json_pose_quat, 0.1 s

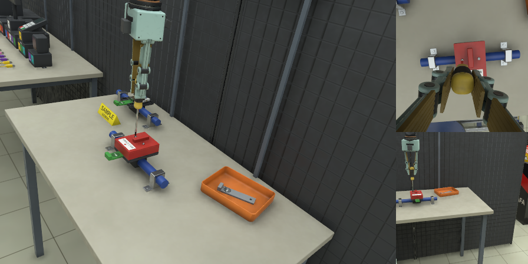R 925 -164 273, 0 0 -100, -9 -100 0, 32. Base. Camera 526 -1027 651, 54 70 -47, 83 -53 16
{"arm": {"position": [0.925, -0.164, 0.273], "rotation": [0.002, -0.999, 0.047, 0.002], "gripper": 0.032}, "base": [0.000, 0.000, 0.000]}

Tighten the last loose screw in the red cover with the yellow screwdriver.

{"arm": {"rotation": [0.001, -0.991, -0.135, 0.002], "gripper": 0.023}}
